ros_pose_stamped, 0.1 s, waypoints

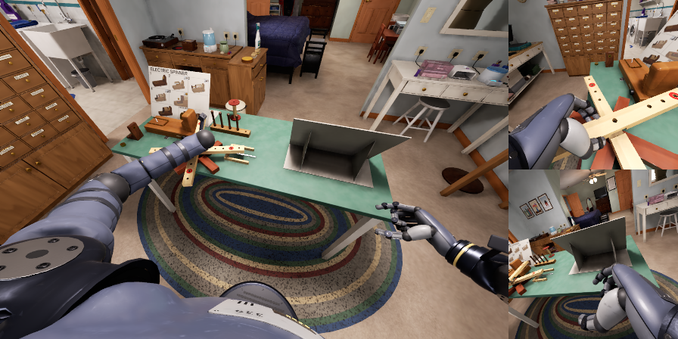R 410 -261 209, 14 81 -57, 98 -17 0, 42, tips 15 8 124, 15 86 125, 6 44 74, -10 40 67, -21 39 60. L 604 458 98, 48 16 -86, 30 -95 -1, 29, tips 17 -21 125, 25 -66 126, 6 -65 125, -10 -43 56, -22 -42 50. Base. Head 16 50. Camera 125 21 655, 62 18 -77, 28 -96 0
right_pose: {position: {x: 0.4099, y: -0.2609, z: 0.2090}, orientation: {x: -0.679, y: -0.570, z: -0.355, w: 0.298}}
right_gripper: {position: 0.0422}
right_thumb: {thumb_x: 0.0154, thumb_y: 0.0076, thumb_z: 0.1241}
right_index: {index_x: 0.0150, index_y: 0.0859, index_z: 0.1253}
right_middle: {middle_x: 0.0063, middle_y: 0.0438, middle_z: 0.0739}
right_ring: {ring_x: -0.0097, ring_y: 0.0398, ring_z: 0.0665}
right_little: {little_x: -0.0210, little_y: 0.0387, little_z: 0.0598}
left_pose: {position: {x: 0.6044, y: 0.4584, z: 0.0976}, orientation: {x: -0.954, y: -0.145, z: -0.259, w: 0.045}}
left_gripper: {position: 0.0293}
left_thumb: {thumb_x: 0.0173, thumb_y: -0.0212, thumb_z: 0.1245}
left_index: {index_x: 0.0249, index_y: -0.0657, index_z: 0.1255}
left_middle: {middle_x: 0.0059, middle_y: -0.0651, middle_z: 0.1248}
left_ring: {ring_x: -0.0100, ring_y: -0.0433, ring_z: 0.0555}
left_little: {little_x: -0.0218, little_y: -0.0421, little_z: 0.0504}
base: {forward: 0.0000, left: 0.0000, turn_left: 0.000}
head: {pan: 0.281, tilt: 0.873}

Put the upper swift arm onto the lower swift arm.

right_pose: {position: {x: 0.4086, y: -0.2609, z: 0.2092}, orientation: {x: -0.679, y: -0.570, z: -0.355, w: 0.298}}
right_gripper: {position: 0.0423}
right_thumb: {thumb_x: 0.0153, thumb_y: 0.0071, thumb_z: 0.1241}
right_index: {index_x: 0.0150, index_y: 0.0853, index_z: 0.1254}
right_middle: {middle_x: 0.0063, middle_y: 0.0438, middle_z: 0.0740}
right_ring: {ring_x: -0.0098, ring_y: 0.0398, ring_z: 0.0664}
right_little: {little_x: -0.0208, little_y: 0.0386, little_z: 0.0599}
left_pose: {position: {x: 0.6043, y: 0.4608, z: 0.0920}, orientation: {x: -0.954, y: -0.135, z: -0.263, w: 0.043}}
left_gripper: {position: 0.0147}
left_thumb: {thumb_x: 0.0214, thumb_y: -0.0671, thumb_z: 0.1036}
left_index: {index_x: 0.0205, index_y: -0.0433, index_z: 0.1166}
left_middle: {middle_x: 0.0052, middle_y: -0.0457, middle_z: 0.1157}
left_ring: {ring_x: -0.0102, ring_y: -0.0436, ring_z: 0.0554}
left_little: {little_x: -0.0212, little_y: -0.0413, little_z: 0.0509}
head: {pan: 0.277, tilt: 0.873}
